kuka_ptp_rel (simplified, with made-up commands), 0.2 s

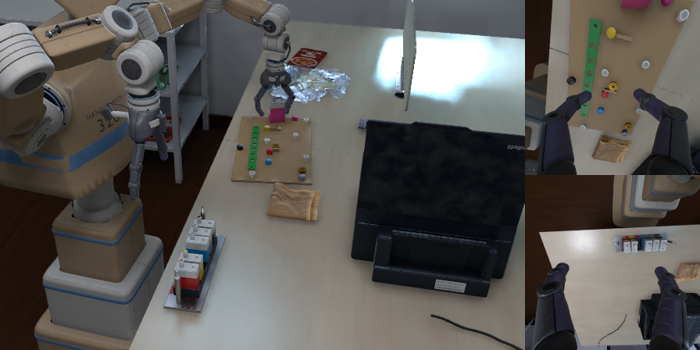R joints 153 36 -113 126 -74 48 86, 280 -245 386, 0 0 -100, 0 100 0, 126, tips 0 -74 146, 0 74 147. L joints 114 69 -132 81 -70 11 -51, 344 564 131, 0 0 -100, 89 46 0, 63, tips 0 40 146, 0 -40 147. Torso joints 504. Base. Camera 760 -1245 1094, -20 81 -55, 97 25 2

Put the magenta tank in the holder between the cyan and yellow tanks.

R: PTP_REL {A1 0.03, A2 0.22, A3 -0.12, A4 0.06, A5 -0.07, A6 -0.06, A7 -0.20}
L: PTP_REL {A1 0.09, A2 -0.02, A3 0.05, A4 0.24, A5 -0.12, A6 -0.12, A7 0.22}
L: GRIP(63.5)
SET_base({forward -8.5, left 50.7, turn_left 0.00})
